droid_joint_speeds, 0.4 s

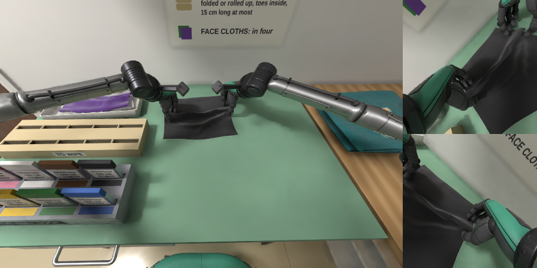R joints 83 40 -80 93 46 -56 50, 641 -96 818, 9 6 -99, 97 21 10, 37, tips 15 20 125, 21 71 125, 4 73 125, -13 69 122, -27 71 110. L joints 94 43 -91 99 55 -59 54, 602 108 818, -2 -2 -100, -98 20 1, 33, tips 15 -23 124, 21 -72 125, 4 -71 125, -13 -70 121, -27 -72 109. Torso joints 178. Base. Head 0 38. Camera 175 0 1216, 64 0 -77, 0 -100 0

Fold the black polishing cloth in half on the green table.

[0.00, 0.00, 0.00, 0.00, 0.00, 0.00, 0.00, 0.72, 0.000, -0.010, 0.003, 0.000, -0.003, 0.000, 0.000, -0.001, 0.000, 0.000, 0.003, -0.002, 0.000, 0.005, -0.002, 0.00, 0.00, 0.00, 0.00, 0.00, 0.00, 0.00, 0.70, 0.002, 0.002, 0.000, 0.001, 0.004, 0.001, 0.000, 0.004, 0.001, 0.000, -0.006, 0.000, 0.000, -0.007, 0.000, 0.000, 0.000, 0.000, 0.000, 0.00, 0.00]
